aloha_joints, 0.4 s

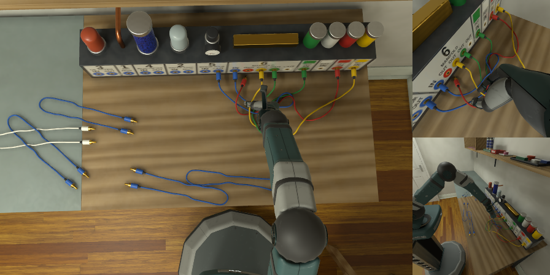R joints -10 43 99 17 96, 656 138 92, 24 65 -72, 29 -76 -59, 8, tips 15 30 124, 15 63 125, 6 44 74. Torso joints 710. Base. Camera 366 235 1276, 13 2 -99, 19 -98 1
[-0.175, 0.745, 1.727, 0.291, 1.668, 0.08, 0.015, 0.030, 0.124, 0.015, 0.063, 0.125, 0.006, 0.044, 0.074, 0.710, 0.000, 0.000, 0.000]

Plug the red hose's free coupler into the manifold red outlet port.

[-0.210, 0.824, 1.557, 0.553, 2.299, 0.10, 0.015, 0.029, 0.124, 0.016, 0.064, 0.126, 0.006, 0.043, 0.074, 0.710, 0.000, 0.000, 0.000]
